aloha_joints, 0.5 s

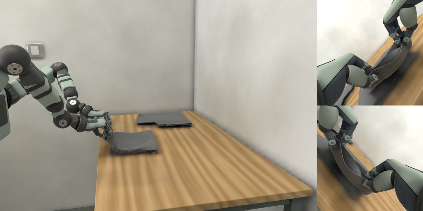R joints 131 11 38 119 22 47 -10, 555 -20 74, 46 20 -86, 84 20 50, 0, tips 13 30 104, 18 41 105, 5 44 106, -11 39 102. L joints 121 41 46 124 12 48 -47, 552 96 77, 48 -21 -85, -83 21 -52, 1, tips 15 -28 104, 18 -42 105, 7 -41 105, -10 -38 102. Torso joints 596. Base. Camera 630 -1078 419, 13 97 -20, 99 -14 -1
[2.115, 0.716, 0.808, 2.173, 0.210, 0.833, -0.817, 0.01, 0.015, -0.028, 0.104, 0.018, -0.042, 0.105, 0.007, -0.041, 0.105, -0.010, -0.038, 0.102, 2.289, 0.186, 0.665, 2.068, 0.389, 0.827, -0.167, 0.00, 0.013, 0.030, 0.104, 0.018, 0.041, 0.105, 0.005, 0.044, 0.106, -0.011, 0.039, 0.102, 0.596, 0.000, 0.000, 0.000]

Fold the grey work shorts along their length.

[1.971, 0.731, 0.650, 2.252, -0.410, 1.020, -1.360, 0.00, 0.017, -0.060, 0.088, 0.015, -0.020, 0.094, 0.004, -0.033, 0.100, -0.010, -0.038, 0.102, 2.202, 0.138, 0.639, 2.152, 0.395, 1.112, -0.150, 0.00, 0.017, 0.063, 0.087, 0.014, 0.020, 0.093, 0.004, 0.031, 0.099, -0.011, 0.039, 0.103, 0.596, 0.000, 0.000, 0.000]
